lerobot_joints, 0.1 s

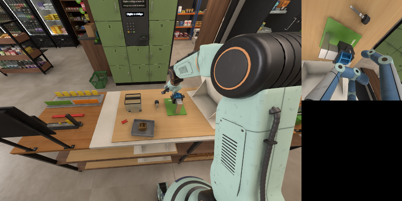R joints -5 23 100 -19 32 18, 580 6 1050, 36 -13 -92, 93 4 36, 50, tips 0 29 103, 31 18 147, -31 18 147. Torso joints 308. Base. Head -4 48. Camera 48 205 1559, 67 -4 -74, -7 -100 0
{"j1.pos": -4.7, "j2.pos": 22.9, "j3.pos": 100.2, "j4.pos": -18.6, "j5.pos": 32.1, "j6.pos": 17.7, "grip.pos": 35, "thumb_x.pos": 0.0, "thumb_y.pos": 28.5, "thumb_z.pos": 102.9, "index_x.pos": 31.2, "index_y.pos": 17.5, "index_z.pos": 147.1, "middle_x.pos": -30.7, "middle_y.pos": 17.6, "middle_z.pos": 146.5, "t1.pos": 307.7, "forward.pos": 0.0, "left.pos": 0.0, "turn_left.pos": 0.0, "pan.pos": -3.8, "tilt.pos": 47.7}

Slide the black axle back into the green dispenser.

{"j1.pos": -9.8, "j2.pos": 28.6, "j3.pos": 93.5, "j4.pos": -19.2, "j5.pos": 36.9, "j6.pos": 21.8, "grip.pos": 35, "thumb_x.pos": 0.0, "thumb_y.pos": 28.4, "thumb_z.pos": 102.9, "index_x.pos": 31.2, "index_y.pos": 17.6, "index_z.pos": 147.1, "middle_x.pos": -31.2, "middle_y.pos": 17.3, "middle_z.pos": 146.9, "t1.pos": 307.7, "forward.pos": 0.0, "left.pos": 0.1, "turn_left.pos": 0.0, "pan.pos": -3.9, "tilt.pos": 47.7}
